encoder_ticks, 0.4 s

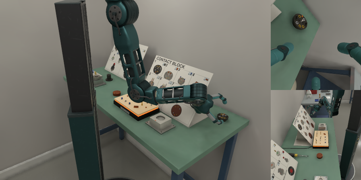R joints 36 7 101 49 -110 10, 506 -101 124, 81 19 -56, 47 -78 41, 91, tips 0 -55 153, 47 27 153, -47 27 153. Torso joints 811. Base. Camera 19 -901 650, 11 90 -43, 99 -13 -1
2462,2132,3201,2607,796,2166,91,0,-55,153,47,27,153,-47,27,153,811,0,0,2048

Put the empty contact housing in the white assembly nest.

2442,2154,3165,2596,806,2163,83,0,-51,153,42,24,153,-42,24,153,811,0,0,2048
